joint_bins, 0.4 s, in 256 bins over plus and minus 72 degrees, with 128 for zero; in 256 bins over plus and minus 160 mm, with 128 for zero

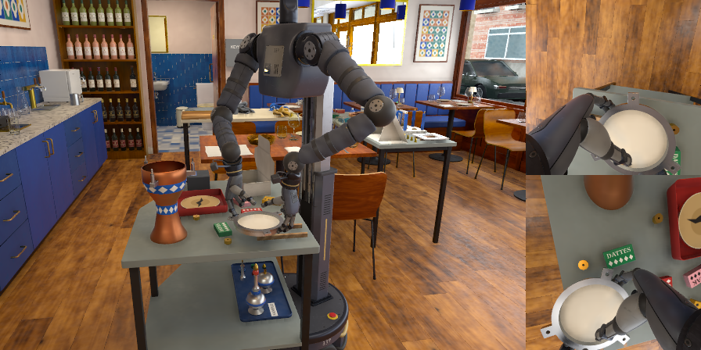R joints 32 0 -80 70 40 -71 137, 347 151 102, -29 68 -67, 25 -62 -74, 90, tips 15 -6 125, 24 99 125, 6 100 125, -10 40 66, -21 39 60. L joints -6 60 -48 108 40 -49 157, 300 263 104, 28 -68 -68, 26 -63 74, 90, tips 15 6 125, 24 -99 126, 6 -100 125, -10 -40 66, -22 -39 60. Torso joints 929. Base. Camera 1024 1346 666, -51 -81 -30, -85 53 0

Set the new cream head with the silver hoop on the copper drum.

129 127 129 125 130 129 126 200 128 128 128 128 128 128 128 128 128 128 128 128 128 128 128 130 127 128 126 131 127 126 199 128 128 128 128 128 128 129 129 127 128 128 128 128 128 128 128 126 128 128
